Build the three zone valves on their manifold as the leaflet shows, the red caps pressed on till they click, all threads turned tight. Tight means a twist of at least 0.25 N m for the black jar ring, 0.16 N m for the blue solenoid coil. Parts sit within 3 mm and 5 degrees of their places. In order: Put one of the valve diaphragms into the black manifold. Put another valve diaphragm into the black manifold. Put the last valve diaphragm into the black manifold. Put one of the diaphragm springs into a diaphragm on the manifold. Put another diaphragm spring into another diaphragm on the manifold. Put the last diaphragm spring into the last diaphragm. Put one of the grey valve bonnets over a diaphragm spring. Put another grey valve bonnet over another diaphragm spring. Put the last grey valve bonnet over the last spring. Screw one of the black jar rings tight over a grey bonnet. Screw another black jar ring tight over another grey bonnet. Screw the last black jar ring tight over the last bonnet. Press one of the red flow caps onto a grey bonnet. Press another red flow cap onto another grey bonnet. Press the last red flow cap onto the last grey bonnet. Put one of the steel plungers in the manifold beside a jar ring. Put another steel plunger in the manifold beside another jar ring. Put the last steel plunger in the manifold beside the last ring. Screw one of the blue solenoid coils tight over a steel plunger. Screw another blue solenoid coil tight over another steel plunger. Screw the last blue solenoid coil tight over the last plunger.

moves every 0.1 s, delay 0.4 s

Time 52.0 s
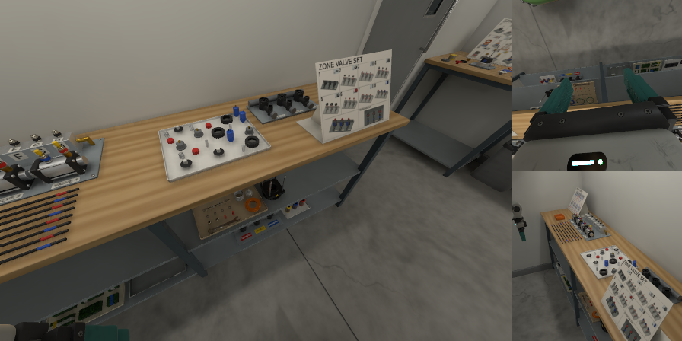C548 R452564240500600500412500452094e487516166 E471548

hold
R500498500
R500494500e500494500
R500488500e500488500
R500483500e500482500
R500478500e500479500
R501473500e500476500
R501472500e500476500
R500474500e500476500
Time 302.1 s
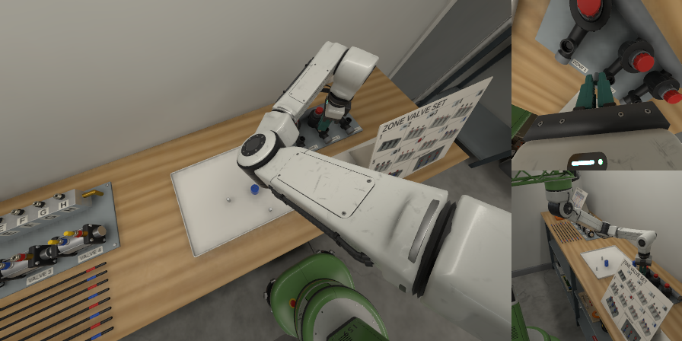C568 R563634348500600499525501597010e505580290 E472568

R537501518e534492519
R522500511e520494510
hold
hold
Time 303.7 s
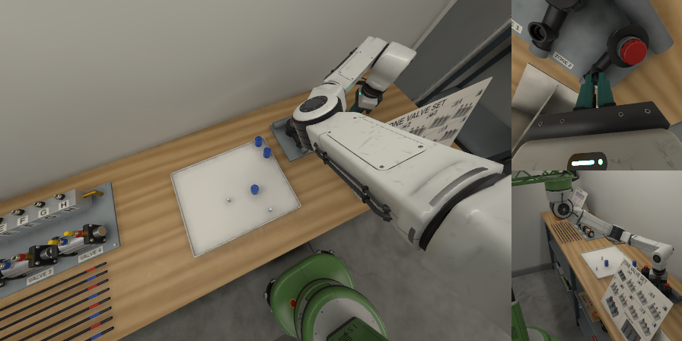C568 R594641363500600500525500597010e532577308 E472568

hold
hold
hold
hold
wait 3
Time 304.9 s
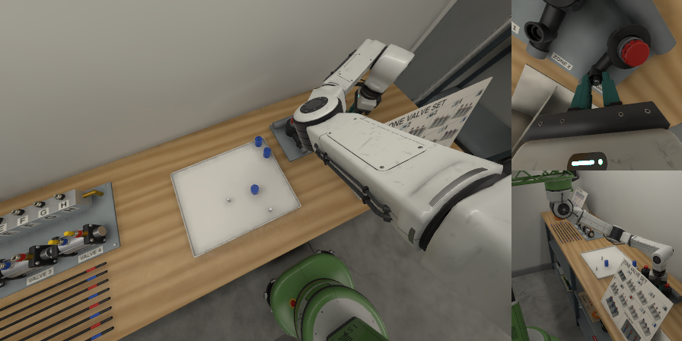C568 R594642363500600500525500597022e533577307 E472568

R447499478e456507471
R449500475e457506468
R450500473e460506465
R453500469e463507461
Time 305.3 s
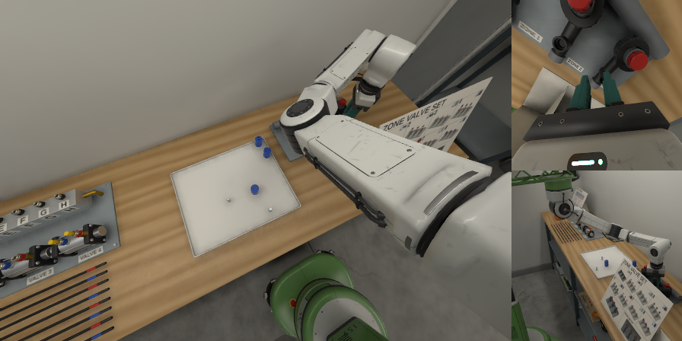C568 R585635359500600500525500597025e523577304 E472568

R456500465e466506457
R459501461e468505454
R462500458
R465500455
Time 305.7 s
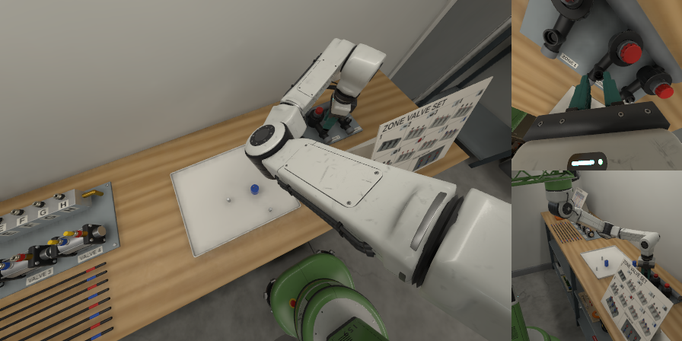C568 R563634350500600500525500597025e505580291 E472568

R468500453
R470500451
R471500450
R472500450
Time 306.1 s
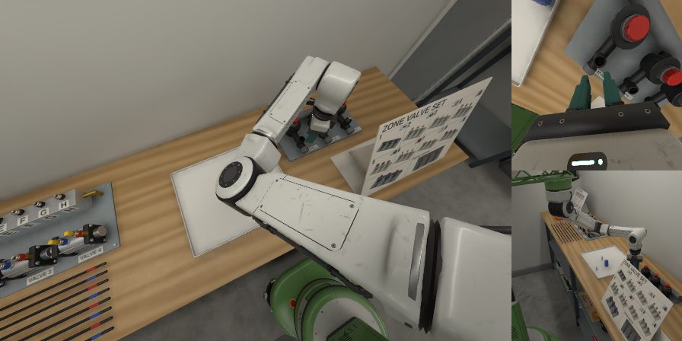C568 R546635334500600501525499597025e492582272 E472568

R473501450
R473501450
R472503449
R472506450
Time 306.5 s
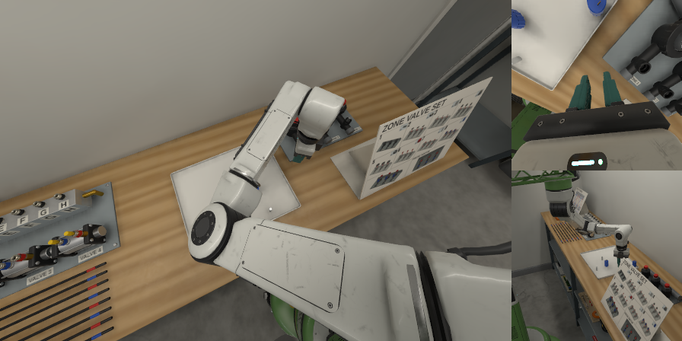C568 R533635314500600501525499597025e482582249 E472568

R473510451
R477516458
R483524468e509492461
R489523481
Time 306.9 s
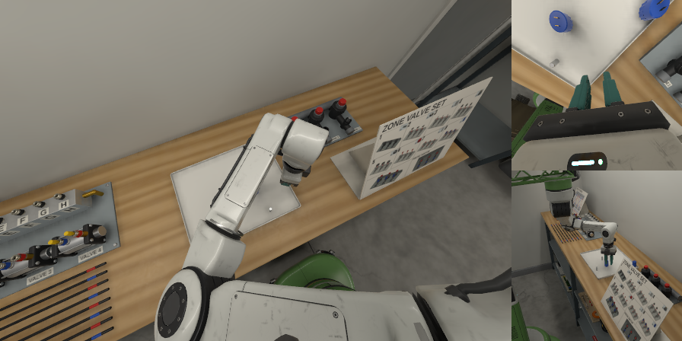C568 R522635293500600501525499597025e477576223 E472568

R495513491
hold
hold
hold
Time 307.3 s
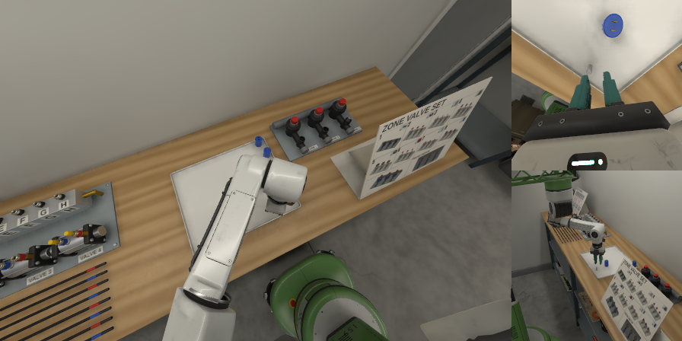C568 R512642276500600500525500597025e478569202 E472568

R501506501
R501513501
R500515500
R499512500
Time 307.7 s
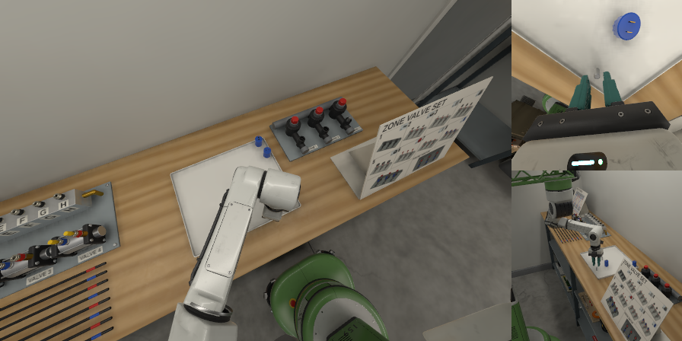C568 R511645274500600500525500597025e479569199 E472568

R500507500
hold
hold
R500499500500499500474
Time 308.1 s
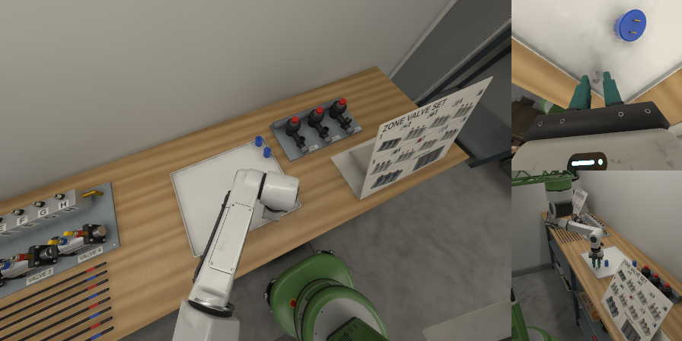C568 R511650274500600500525500597025e480570200 E472568

hold
hold
hold
hold
hold
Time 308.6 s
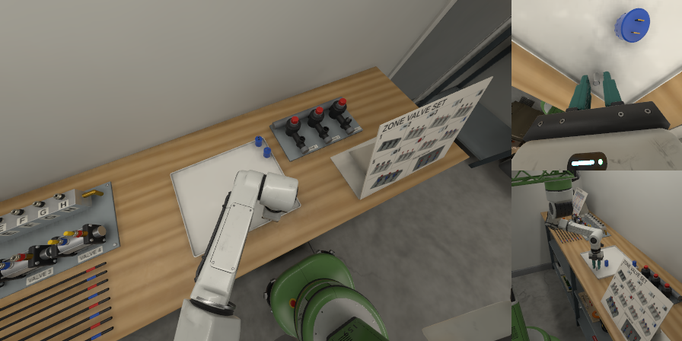C568 R511651274500600500525500597025e480571200 E472568

hold
hold
R500498500
R500491500
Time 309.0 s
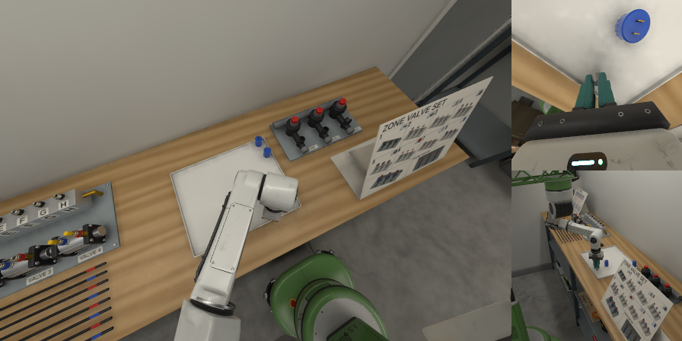C568 R511651274500600500524500597011e480571200 E472568

R500482500
R500474500e496491498
R500470500e495490498
R500470500e494489499
R500473500e494490500
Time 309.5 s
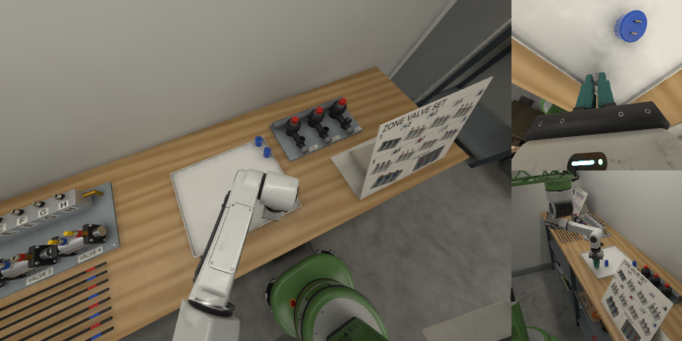C568 R511650274500600500524500597011e480570200 E472568

R500483500
hold
hold
hold
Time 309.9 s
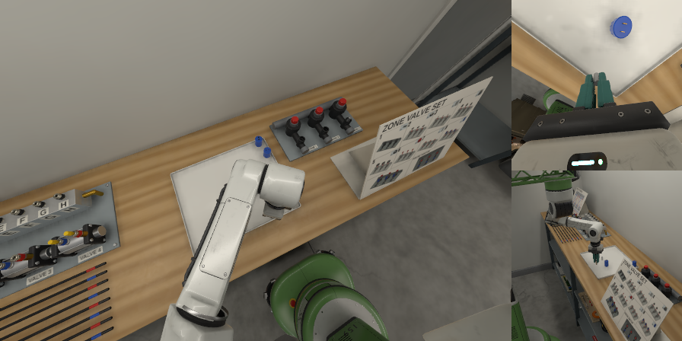C568 R511637274500600500524500597011e478566199 E472568

hold
R509499517
R518499534
R524500544
R527500545
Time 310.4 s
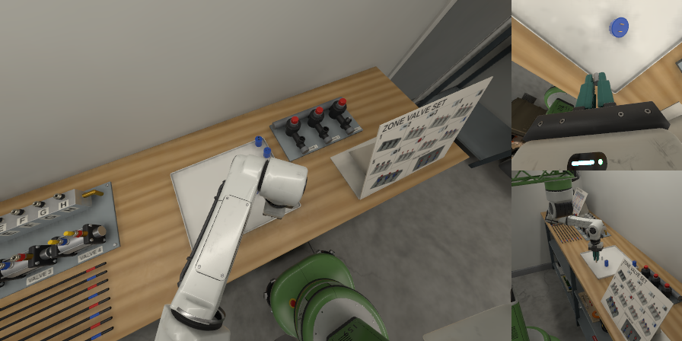C568 R511634274500600500524500597011e477565199 E472568

R529500545e506524558
R530500545e511522557
R530500545e513518557
R530500545e515514556
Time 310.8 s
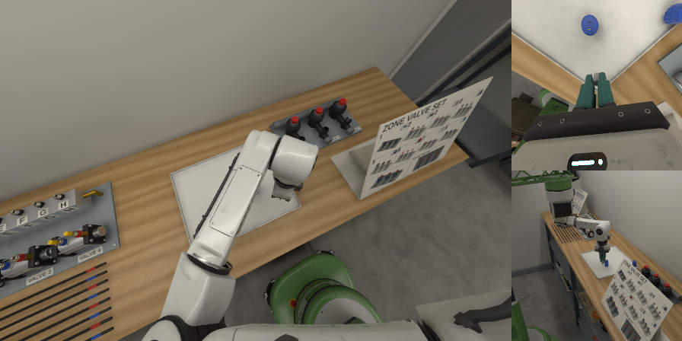C568 R518634288500600499524501597011e475571214 E472568

R529500546
R528499546
R531499544
R534500541
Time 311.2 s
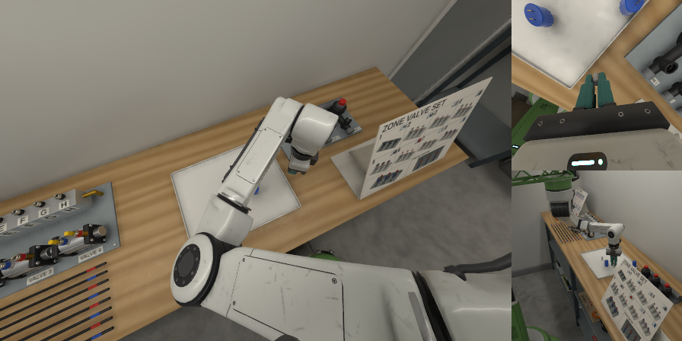C568 R531634307500600499525501597011e479580239 E472568

R536500540
R537499539
R537499539
R536500539
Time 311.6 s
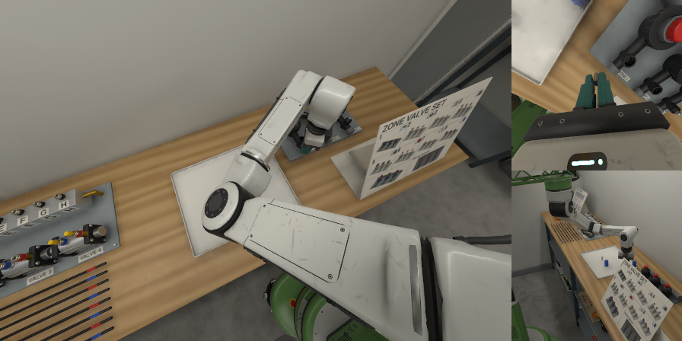C568 R544634325500600499524501597011e487583262 E472568

R533501536
R528501530
R516500518
hold
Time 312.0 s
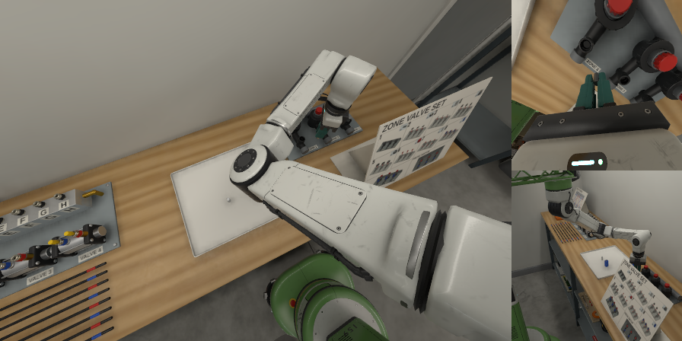C568 R559634341500600499524501597011e499583281 E472568

hold
hold
R500500500
R500503500
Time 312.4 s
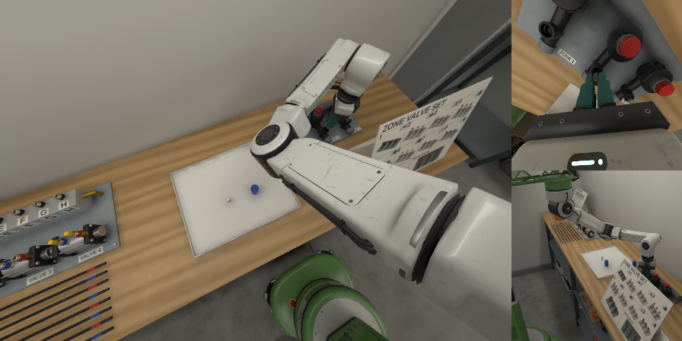C568 R569635351500600499524501597011e510581293 E472568

R500509500
R500513500
R499514500
R499512500
R500509500
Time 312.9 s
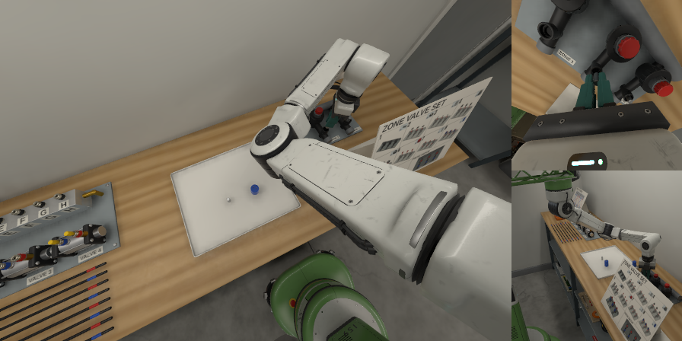C568 R569635351500600500524500597011e510581293 E472568

R500505500
hold
hold
R500501500500500500512
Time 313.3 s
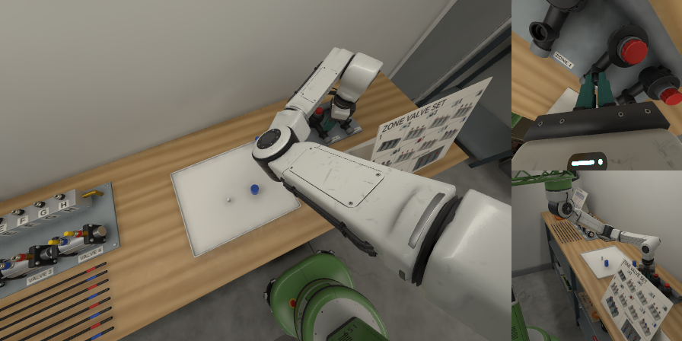C568 R568641352500600500524500597011e511583292 E472568

hold
hold
hold
hold
hold
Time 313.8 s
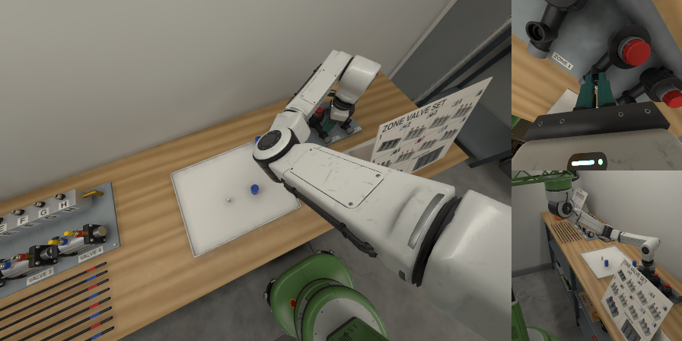C568 R568642352500600500525500597011e511583292 E472568

R497492498500500500503
R491478495
R478475489e477492490
R463485480
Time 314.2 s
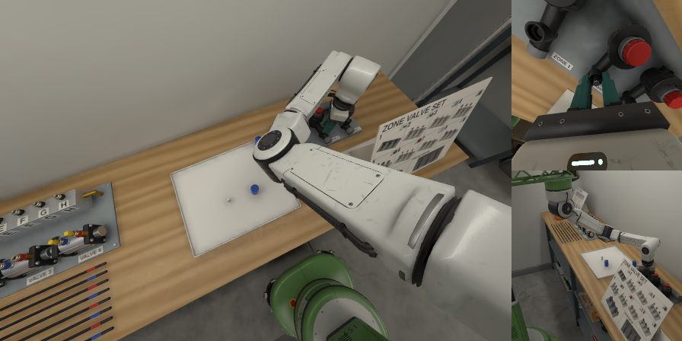C568 R568642352500600500525500597023e511583292 E472568

R453496473
R451499470
R451500468
R452500466
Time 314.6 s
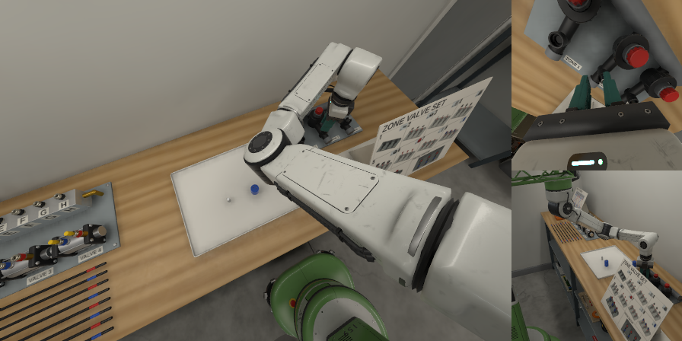C568 R562635348500600500525500597026e507581290 E472568

R453500464
R454500463
R455500463
R455500463e480489450
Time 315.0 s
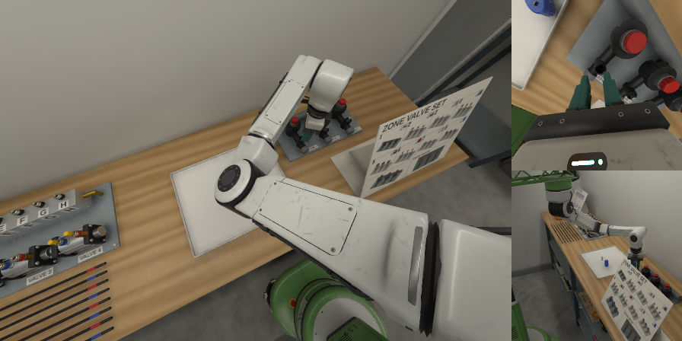C568 R542635336500600500525500597026e493582273 E472568

R455500463
R454499463
R454500464
R454500464
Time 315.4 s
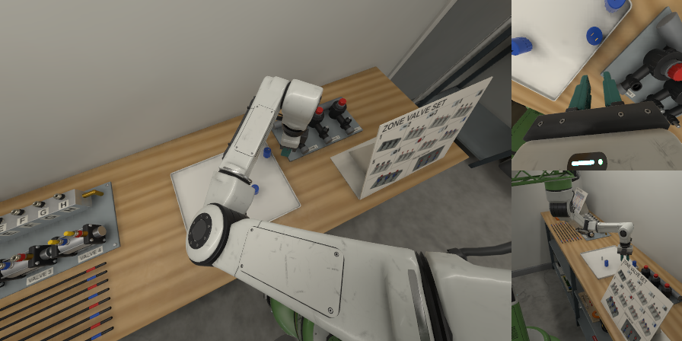C568 R522635321500600500525500597026e482581252 E472568

R454500465
R454500464
R455503464
R455507465
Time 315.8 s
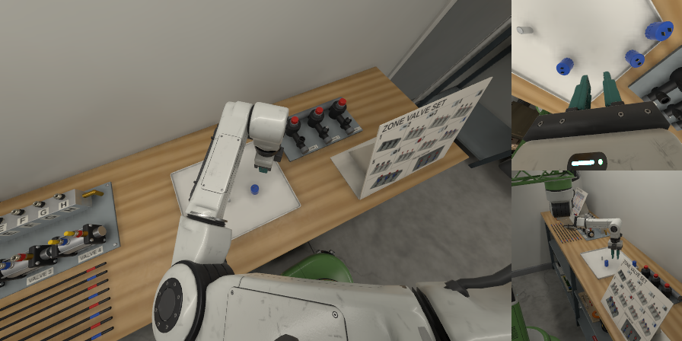C568 R503635306500600500525500597026e476576230 E472568

R462517470
R473527478
R485527488
R494514495
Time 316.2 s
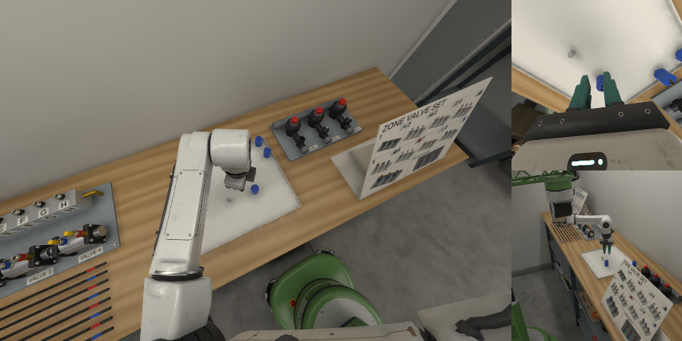C568 R484636291500600500525500597026e475570211 E472568

hold
hold
hold
R500507500
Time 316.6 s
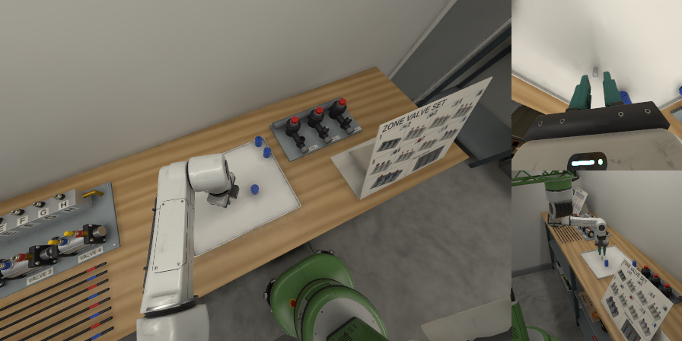C568 R474645283500600500525500597026e478570202 E472568

R500514500
R500515500
R500512500
R500507500
hold
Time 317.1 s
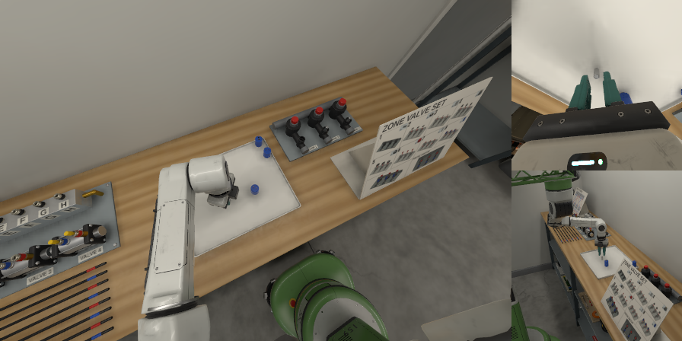C568 R474646283500600500525500597026e479570202 E472568

hold
R500499500500500500474
hold
hold
